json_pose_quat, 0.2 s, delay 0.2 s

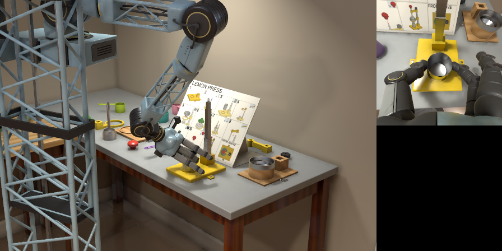R 323 -327 73, 69 -32 -65, -40 -91 3, 51, tips 0 -38 176, 30 95 176, 0 36 178, -30 95 176. Base. Camera -1373 -1223 851, 84 44 -32, 47 -88 1
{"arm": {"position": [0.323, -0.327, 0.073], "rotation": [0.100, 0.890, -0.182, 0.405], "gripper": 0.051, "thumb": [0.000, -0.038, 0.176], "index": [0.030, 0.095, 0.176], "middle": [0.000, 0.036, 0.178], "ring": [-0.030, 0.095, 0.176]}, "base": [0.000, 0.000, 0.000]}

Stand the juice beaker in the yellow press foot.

{"arm": {"gripper": 0.056, "thumb": [0.000, -0.042, 0.176], "middle": [0.000, 0.039, 0.178]}}
